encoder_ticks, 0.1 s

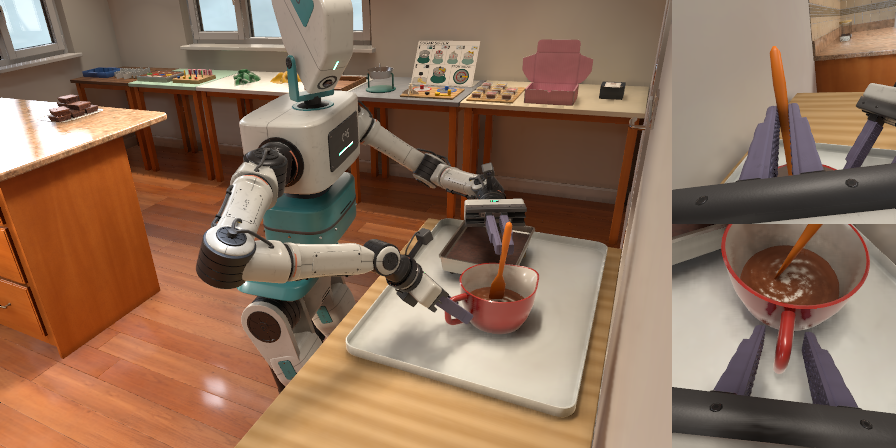R joints 77 78 -100 126 -117 29 15, 461 -208 61, 52 48 -71, 68 -73 0, 44. L joints 51 15 -58 84 -75 28 -54, 543 -173 208, 24 -97 -7, -97 -24 0, 12. Torso joints 373. Base. Camera 596 -1194 762, -34 83 -44, 94 35 -7
2920,2936,915,3480,721,2381,2217,44,2631,2222,1389,3008,1197,2362,1436,12,373,0,0,2048

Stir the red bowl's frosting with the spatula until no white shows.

2906,2913,917,3466,689,2376,2246,44,2595,2233,1407,3009,1218,2377,1385,0,373,0,0,2048
